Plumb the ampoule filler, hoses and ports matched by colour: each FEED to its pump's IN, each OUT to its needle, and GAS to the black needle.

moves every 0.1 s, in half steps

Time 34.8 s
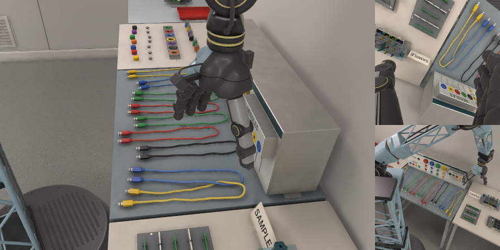C538 R515601377500600500446500584152t500408676i530590678m500590678r470590678e434451393

hold
Ri500503499r500503499
Ri500513494r500513494
Ri500520490r500520490
Ri500528482r500528482
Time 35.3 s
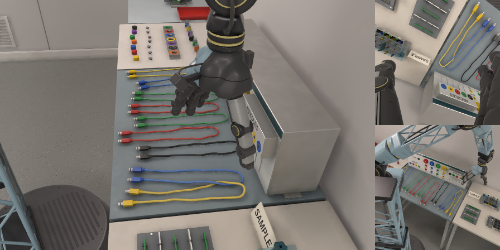C538 R515601377500600500446500584152t500408676i530605671m500590678r470605671e434451393

Ri500522485r500522485
Ri500515489r500515489
Ri500507494r500507494
hold
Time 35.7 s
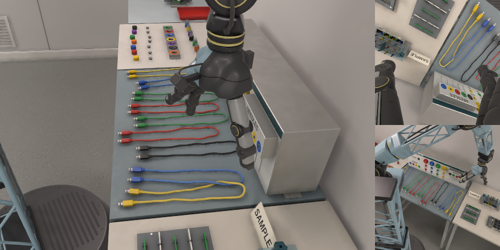C538 R515601377500600500446500584152t500407676i530623659m500590678r470623659e434451393

hold
R496502511500504500500t500504500m500497500
R489504527500508500500t500507500m500493500
R477508553498516502500t500510500m500490500
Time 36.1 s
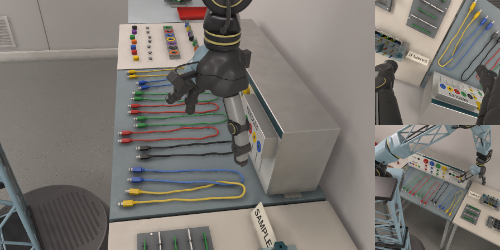C538 R513602381500600500450500586149t500413676i530620661m500585679r470620661e435449394

R466512580499524504500t500511500m500490500
R460516599497534505500t500510499m500490499
R456518610497544505500t500508499m500490499
R454518612497550505500t500506499m500489499
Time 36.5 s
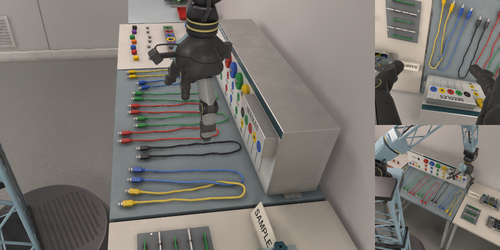C538 R504606403497600498477501597124t500424676i530620661m500571678r470620661e441442408

R453516608495552507500t500506500m500489500
R454516604495552507500t500507500m500489500
R458518601493552505500t500508500m500489500
R461516597493554505500t500508500m500489500
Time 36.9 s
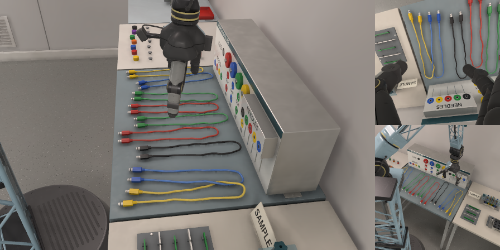C538 R494610425492600496517505598104t500431676i530620661m500558678r470620661e449437430

R462514593493554505500t500509500m500489500
R462516589493552505500t500509500m500488498
R463516586493552505500t500509500m500488493
R465514586491554504500t500509500m500488488
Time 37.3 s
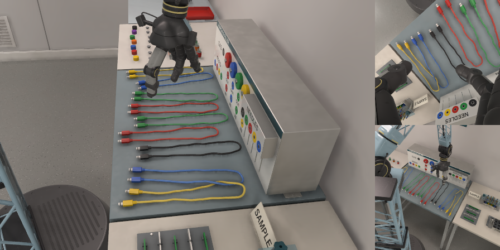C538 R486613445486599495555512583079t500440676i530620661m500543673r470620661e456436450

R463514586489554504500t500509500m500489485
R464514588489554504500t500509500m500490489
R463516586488554502500t500509496m500490494
R463516584488554502500t500511491m500490498
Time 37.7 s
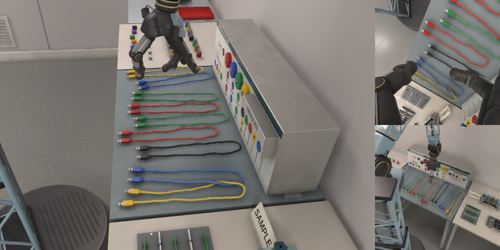C538 R477617464482598492583520551056t500451674i530620661m500530660r470620661e459437473

R463514586486556503500t500511486m500494499
R464514590484556503500t500511485m500495500
R462516593484556503500t500510489
R460516591484558501500t500509494
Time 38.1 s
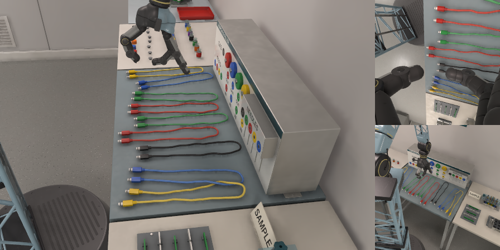C538 R469620483476597489596525508035t500465658i530620661m500524660r470620661e459440496

R460516591484558501500t500507499
R458516593482556501500t500506501
R459518595482556499500t500505501
R460522599482556499500m500497499
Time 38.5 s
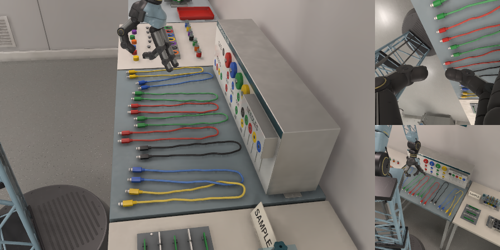C538 R460624504471595487590522463028t500472658i530620661m500524660r470620661e453445520

R456534600480558500500t500501500m500499500
R458550600477558498500
R459568595477556498500t500502500i500505496m500501500r500505496
R463582586479554498500
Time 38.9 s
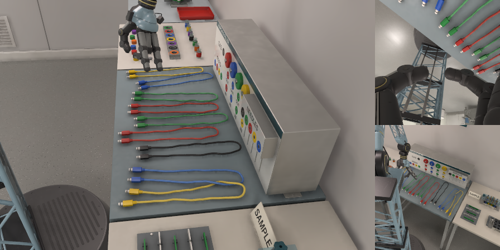C538 R451634523466593485569513429026t500473658i530621660m500522660r470621660e446458545

R467594575481550497500
R470598569484544499500t500501500
R473592564486538499500
R477580553487530498500
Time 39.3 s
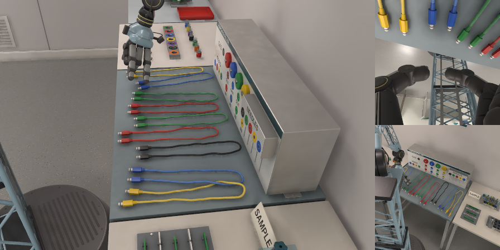C538 R444657540461591483538499407025t500474658i530625657m500523660r470625657e442480562

R483560540491520498500
R488538525495512497500
R496516511
hold
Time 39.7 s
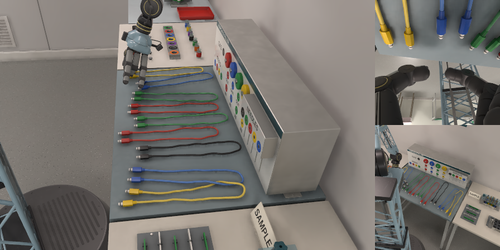C538 R442664545461590483530495405025t500474658i530625657m500523660r470625657e439490568

hold
hold
R497514494
R492530489502498500500
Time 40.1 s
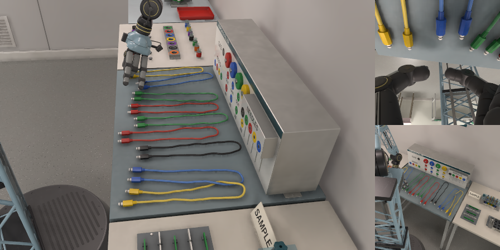C538 R441666544461591483531495405025t500474658i530625657m500523660r470625657e440491567

R492546487502496498500
R494552489500496498500
R497546494500496498500
R502536500502496498500
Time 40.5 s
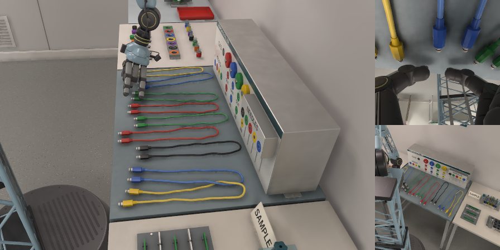C538 R441676542463591482534495406025t500474658i530627654m500523660r470625657e442500567

R515522505502496498500
R531512513
R541502515502498500500i500498502
R546500516i500498502
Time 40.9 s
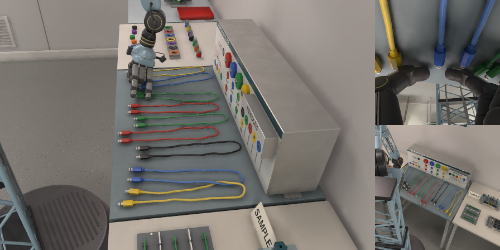C538 R447678545464592482536496407025t500475658i530626656m500523660r470625657e443503568

R548500515
R546500516
R539500515i500498501e497514505
R530500511i500498501e497514505
